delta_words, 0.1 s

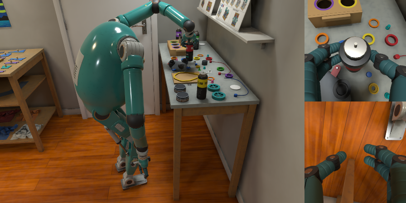R -101 1121 975, -1 100 -1, -37 1 93, 30, tips 0 -24 145, 12 23 147, -12 23 147. L 254 468 1578, 15 70 70, 98 -2 -20, 44, tips 0 31 145, 12 -30 146, -12 -30 146. Base. Camera 1435, -2 51 86, 100 4 0

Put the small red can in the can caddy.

R right 0 close 1t500500500i500500500m500500500 L left 7 up 7 away 8 tipnear 1 ccw 11 close 15t500469488i500525492m500525493 B500500500
